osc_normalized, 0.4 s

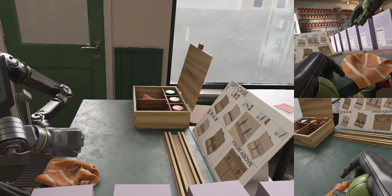R 442 -252 958, -12 70 -70, 99 17 -1, 14, tips 15 26 124, 15 68 125, 6 44 74, -10 40 66, -22 39 60. L 339 -98 800, 33 -70 -63, -73 23 -64, 27, tips 15 -18 124, 15 -76 125, 6 -44 74, -10 -40 66, -21 -39 60. Base. Camera 614 -832 1347, 9 92 -38, 100 -8 4

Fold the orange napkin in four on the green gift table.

[0.000, 0.000, 0.000, 0.000, 0.000, 0.000, 0.69, 0.000, 0.000, 0.000, 0.000, 0.000, 0.000, 0.000, 0.000, 0.000, 0.000, 0.000, 0.000, 0.000, 0.000, 0.000, 0.024, -0.056, -0.004, 0.000, 0.000, 0.000, 0.44, 0.000, 0.000, 0.000, 0.000, 0.000, 0.000, 0.000, 0.000, 0.000, 0.000, 0.000, 0.000, 0.000, 0.000, 0.000, 0.000, 0.000, 0.000]
